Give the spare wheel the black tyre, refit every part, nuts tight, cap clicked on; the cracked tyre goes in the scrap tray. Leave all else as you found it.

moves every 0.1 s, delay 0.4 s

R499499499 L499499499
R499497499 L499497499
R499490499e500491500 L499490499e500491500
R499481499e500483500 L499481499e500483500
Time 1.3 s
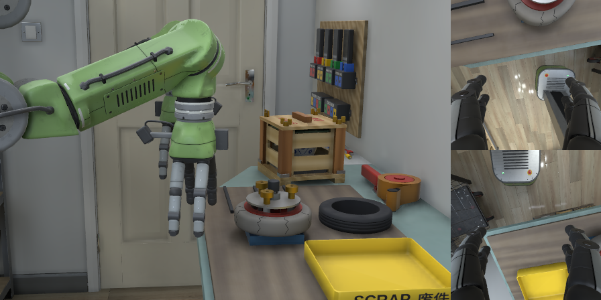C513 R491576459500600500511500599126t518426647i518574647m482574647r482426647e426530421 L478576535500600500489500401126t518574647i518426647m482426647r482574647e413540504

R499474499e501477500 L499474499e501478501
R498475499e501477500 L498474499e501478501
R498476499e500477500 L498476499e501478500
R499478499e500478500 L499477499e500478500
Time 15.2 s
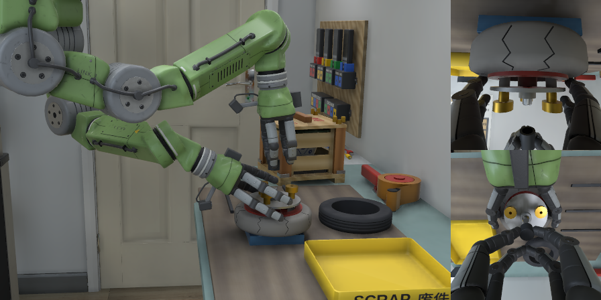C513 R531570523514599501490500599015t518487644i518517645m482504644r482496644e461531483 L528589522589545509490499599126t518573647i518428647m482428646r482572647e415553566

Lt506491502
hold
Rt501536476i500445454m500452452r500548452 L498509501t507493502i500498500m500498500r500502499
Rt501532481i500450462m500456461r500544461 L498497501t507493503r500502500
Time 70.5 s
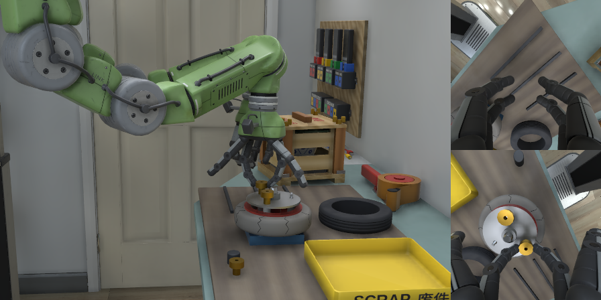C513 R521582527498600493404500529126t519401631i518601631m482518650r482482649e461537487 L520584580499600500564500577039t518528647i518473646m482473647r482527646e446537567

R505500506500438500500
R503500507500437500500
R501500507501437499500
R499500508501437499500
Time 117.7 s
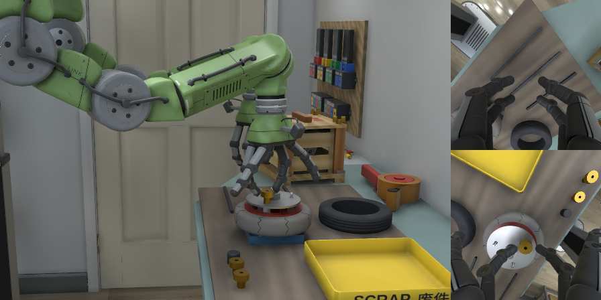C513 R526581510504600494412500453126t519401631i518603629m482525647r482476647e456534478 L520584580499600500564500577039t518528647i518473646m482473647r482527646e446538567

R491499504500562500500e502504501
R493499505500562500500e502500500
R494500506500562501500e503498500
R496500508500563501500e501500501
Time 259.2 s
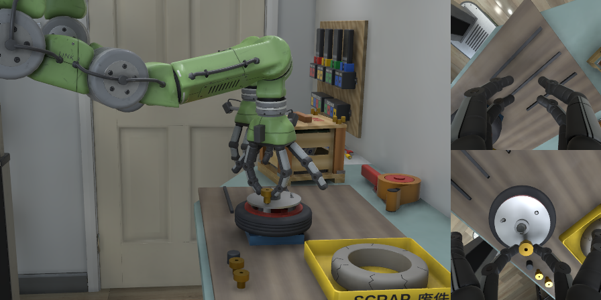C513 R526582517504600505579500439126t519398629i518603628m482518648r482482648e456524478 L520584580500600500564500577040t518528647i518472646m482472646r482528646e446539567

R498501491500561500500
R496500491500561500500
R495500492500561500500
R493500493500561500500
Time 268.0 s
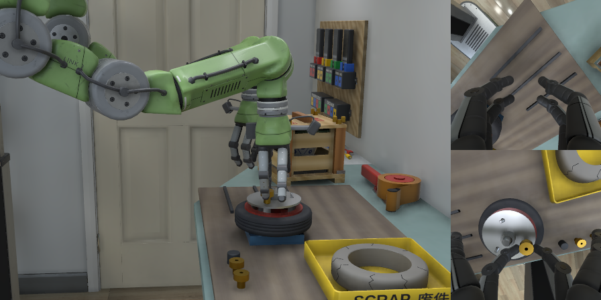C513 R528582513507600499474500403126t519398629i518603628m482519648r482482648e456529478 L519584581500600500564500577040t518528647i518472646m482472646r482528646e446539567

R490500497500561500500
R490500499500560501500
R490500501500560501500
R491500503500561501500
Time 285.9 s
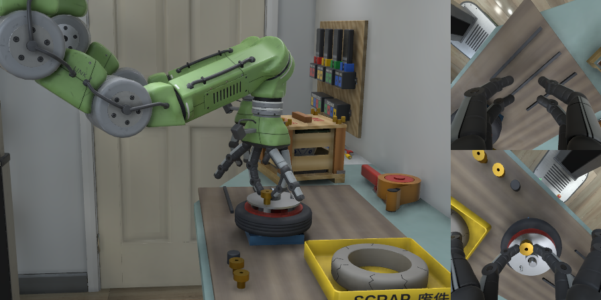C513 R521583511496600496435500576126t519398629i518603628m482519648r482482648e457537478 L520584580500600500564500577040t518528647i518472646m482472646r482528646e446539567

R502500507500561500500
R504499506501561501500
R505499505500561500500
R506499503500561500500
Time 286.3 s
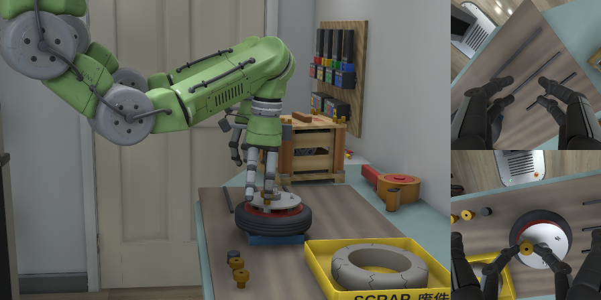C513 R520583515493600501516500599126t519398629i518603628m482519648r482482648e458540479 L520584580500600500564500577040t518528647i518472646m482472646r482528646e446539567

R506500502500557500500
R504500500501537500500
R501499501501515500500
hold
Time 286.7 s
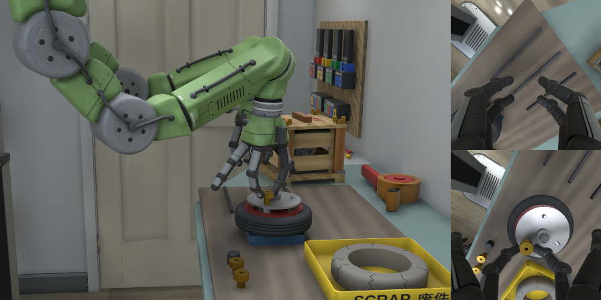C513 R522583518496600506586500552126t519398629i518603628m482519648r482482648e459544479 L520584580500600500564500577040t518528647i518472646m482472646r482528646e446539567

hold
Rm500506500r500494500
Rm500507500r500493500
R499499501r500493499
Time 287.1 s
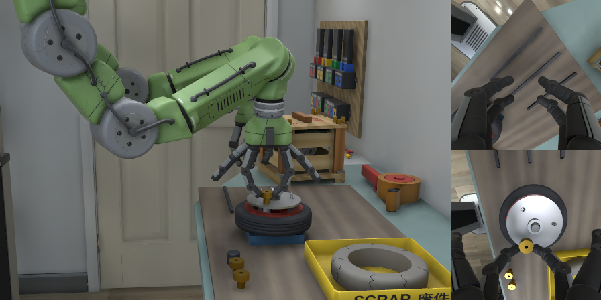C513 R524583518500600507600500499126t519398629i518603628m482518648r482482648e459545479 L519584580500600500564500577040t518528647i518472646m482472646r482528646e446539567

Rm500505500r500495500
Rm500501499r500499499
hold
hold
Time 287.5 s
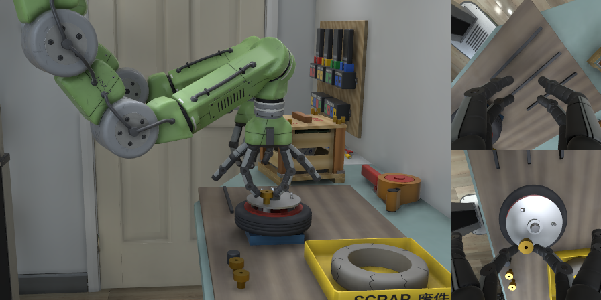C513 R524583518500600507600500499126t519398629i518603628m482521648r482478648e459545480 L520584580500600500564500577040t518528647i518472646m482472646r482528646e446539567

hold
hold
R499492499
R499484498500498500500
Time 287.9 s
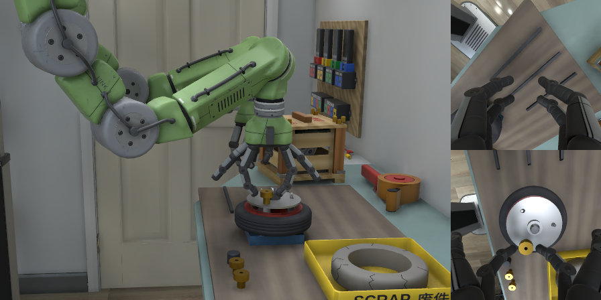C513 R524583518500600507600500499126t519398629i518603628m482525647r482475647e459545480 L520584580500600500564500577040t518528647i518472646m482472646r482528646e446539567

R496482493500488500500
R492488486500476500500
R487498476500461500500
R484508468500450500500
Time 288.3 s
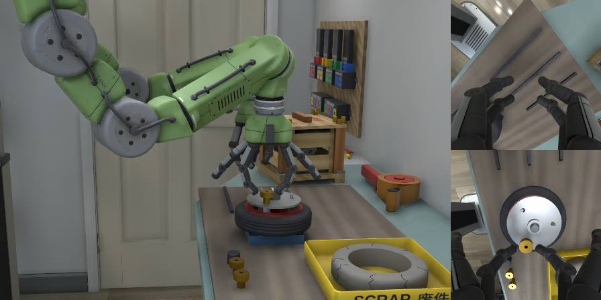C513 R524581518500600507600500500126t519398629i518603628m482524647r482475647e459545480 L520584580500600500564500577040t518528647i518472646m482472646r482528646e446539567

R484513464500444500500
R485514462500442499500
R487514462500442499500
R488514461499442500500
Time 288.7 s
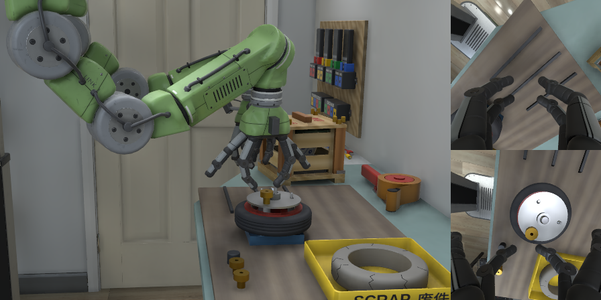C513 R520578511497600507592500540126t519398629i518603628m482524647r482475647e457543477 L520584580500600500564500577040t518528647i518472646m482472646r482528646e446539567

R490514461499442500500
R491514461499442500500
R492514461499443499500
R494513461500443499500
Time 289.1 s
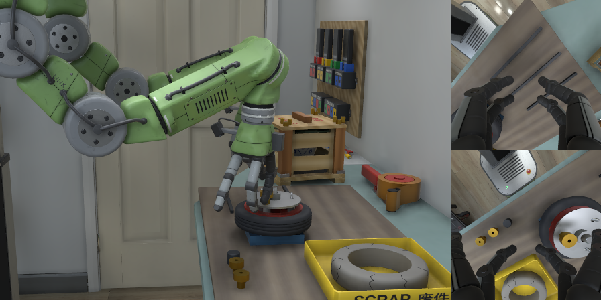C513 R514583496494600503533499594126t519398629i518603628m482524647r482475647e449542471 L519584580500600500564500577040t518528647i518472646m482472646r482528646e446539567

R495514462500442500500
R496514463499442500500
R498513465499443499500
R499513468499446499500
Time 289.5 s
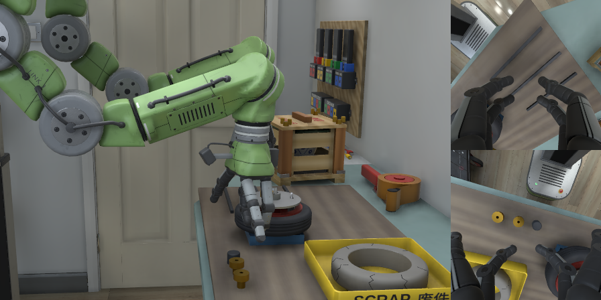C513 R511589479494600497453500588126t519398629i518603628m482524647r482475647e441541466 L520584580500600500564500577040t518528647i518472646m482472646r482528646e446539567

R499513476500458499500
R498512484500471499500
R499507493499485499500
hold
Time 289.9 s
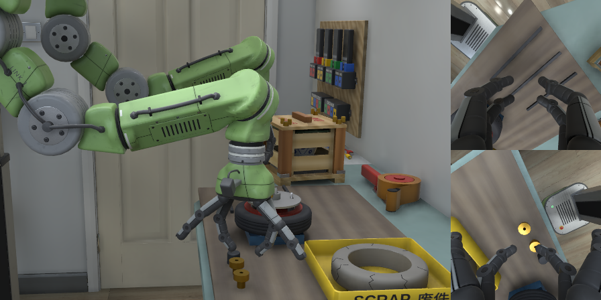C513 R510595464498600494403500526126t519398629i518603628m482524647r482475647e435540464 L520584580500600500564500577040t518528647i518472646m482472646r482528646e446539567

hold
R499499500
hold
hold
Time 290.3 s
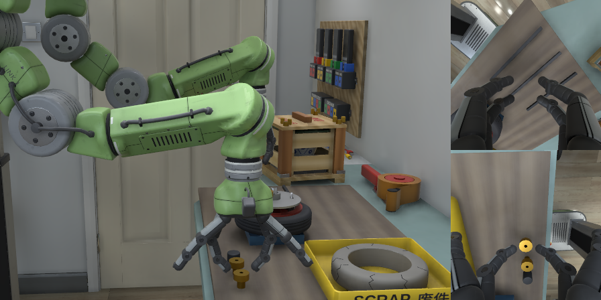C513 R510599458501600493401500490126t519398629i518603628m482524647r482475647e432541464 L520584580500600500564500577040t518528647i518472646m482472646r482528646e446539567

R499504500
R499508501
R499509501
R500507500
hold
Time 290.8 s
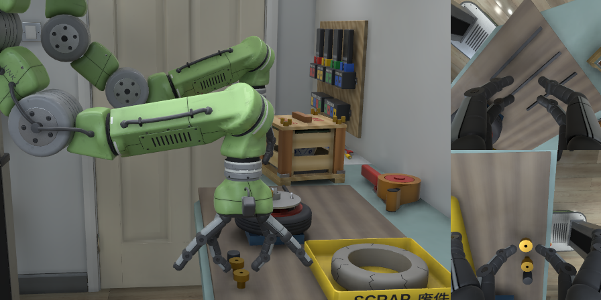C513 R510599458501600493400500490126t519398629i518603628m482524647r482475647e432541464 L520584580500600500564500577040t518528647i518472646m482472646r482528646e446539567

R499501500501500500500
hold
hold
Rm500492500r500508500
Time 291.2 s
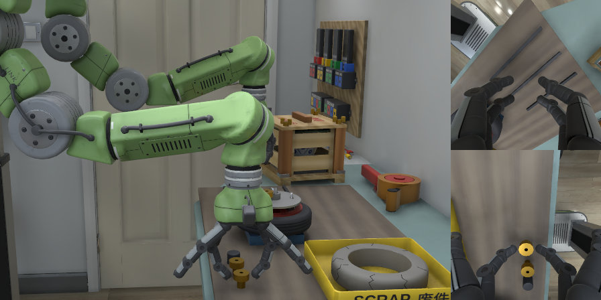C513 R510603458501600493400500490126t519398629i518603628m482524647r482475647e432542464 L520584580500600500564500577040t518528647i518472646m482472646r482528646e446539567

Rm500493500
Rm500492500r500508500
Rm500493499r500507499
Rm500491499r500509498
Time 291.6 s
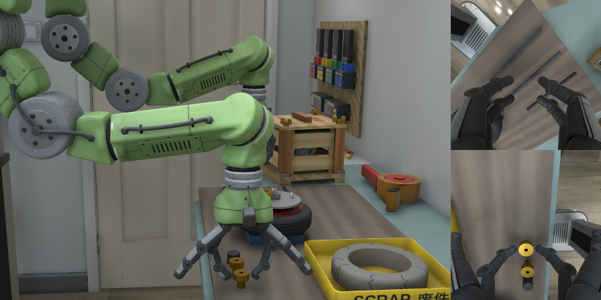C513 R510603459501600494400500490126t519398629i518603628m482524647r482476647e432542464 L520584580500600500564500577040t518528647i518472646m482472646r482528646e446539567

Rm500491498r500511497
Rm500489497
Rm500488496r500512496
hold
Rm500488496
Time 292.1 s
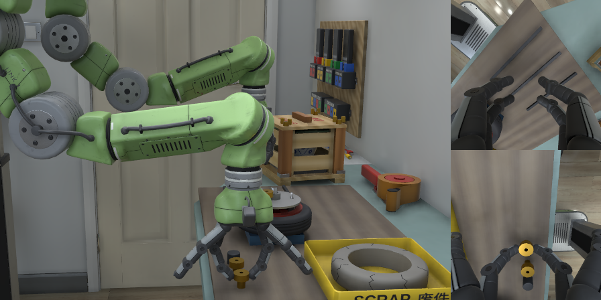C513 R510603459501600494400500490126t519398629i518603628m482519648r482481648e432542464 L520584580500600500564500577040t518528647i518472646m482472646r482528646e446539567

hold
hold
R499494500
R499487500
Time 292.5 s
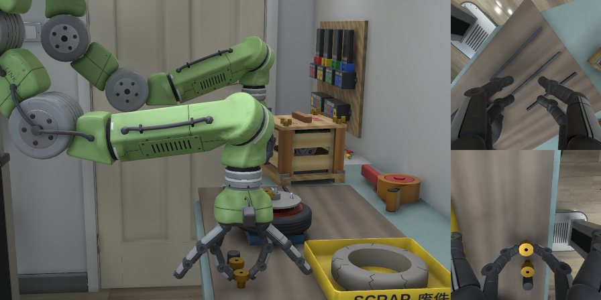C513 R510603459501600494400500490126t519398629i518603628m482518648r482482648e432542464 L520584580500600500564500577040t518528647i518472646m482472646r482528646e446539567

R500476499
R500466500500499500500
R500455504500496500500
R502449511500489500500
R507454525500475500500
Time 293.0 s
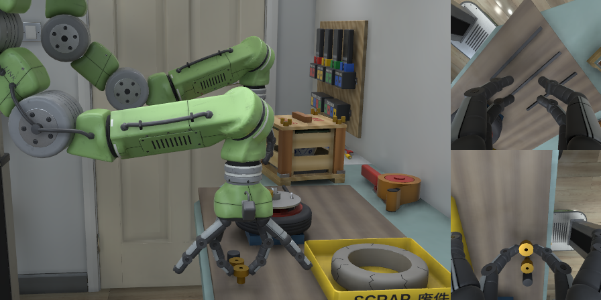C513 R510600459501600494400500490126t519398629i518603628m482518648r482482648e432541464 L520584580500600500564500577040t518528647i518472646m482472646r482528646e446539567

R512464540500462500500
R514479551500452501500
R514491555500448500500
R514498558500446500500
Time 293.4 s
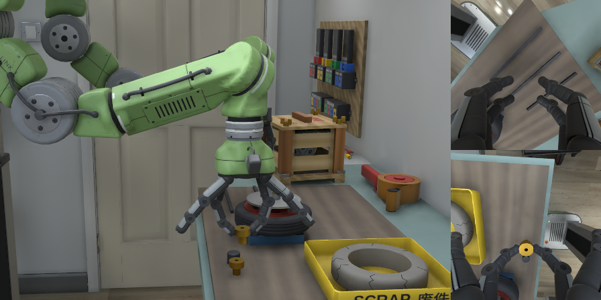C513 R511581461502600494402501479126t519398629i518603628m482518648r482482648e434536464 L519584580500600500564500577040t518528647i518472646m482472646r482528646e446539567

R513499559501446500500
R511499560501446499500
R510499559502446499500
R508500559502446499500
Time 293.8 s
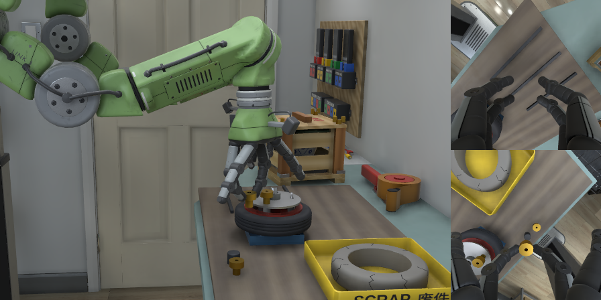C513 R517574482505600495438499422126t519398629i518603628m482518648r482482648e440530466 L520584580500600500564500577040t518528647i518472646m482472646r482528646e446539567

R507499560501446500500
R506500558501447499500
R504502554502451499500
R502509538502465500500
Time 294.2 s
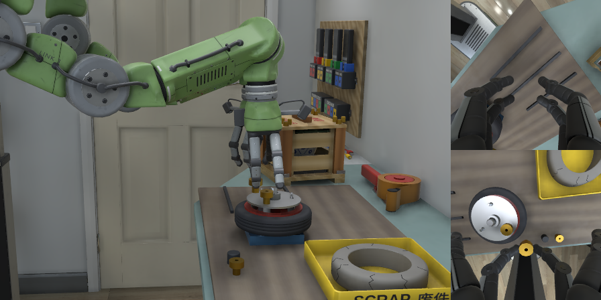C513 R522574507506600500511499401126t519398629i518603628m482518648r482482648e449527473 L520584580500600500564500577040t518528647i518472646m482472646r482528646e446539567

R501515520501480500500
R500512507
R499504501501498499500
hold
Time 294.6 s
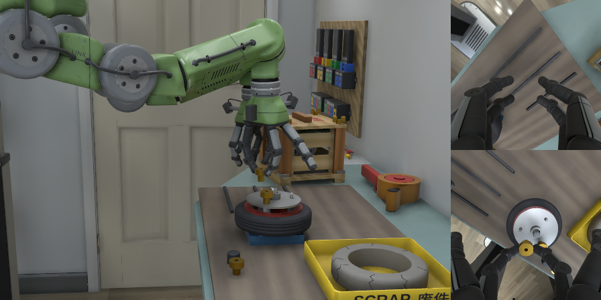C513 R525575531504600505573500432126t519398629i518603628m482518648r482482648e458523483 L520584580500600500564500577040t518528647i518472646m482472646r482528646e446539567

R499500498
hold
hold
hold
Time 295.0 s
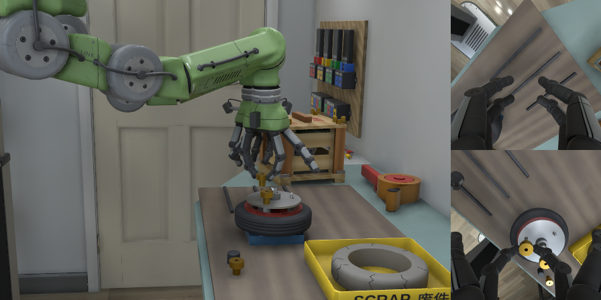C513 R525578534504600505581500441126t519398629i518603628m482518648r482482648e460523486 L520584580500600500564500577040t518528647i518472646m482472646r482528646e446539567

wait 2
R499500500
R499501501
R499504501
R499507500
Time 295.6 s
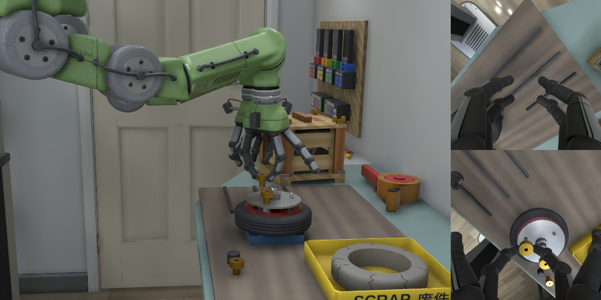C513 R525579534504600506581500441126t519398629i518603628m482518648r482482648e460523486 L520584580500600500564500577040t518528647i518472646m482472646r482528646e446539567

R499508499
R500505499
R499502499
hold
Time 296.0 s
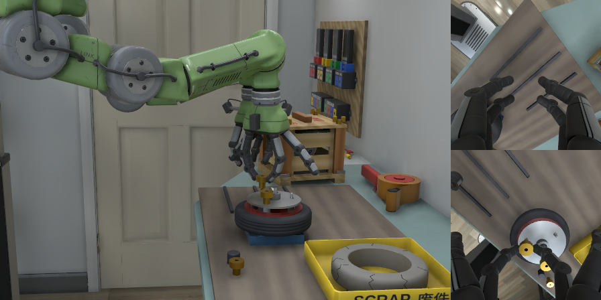C513 R525580534504600505581500441126t519398629i518603628m482518648r482482648e460524486 L520584580500600500564500577040t518528647i518472646m482472646r482528646e446539567

hold
hold
hold
R502500496500524500500
R504500494500548500500
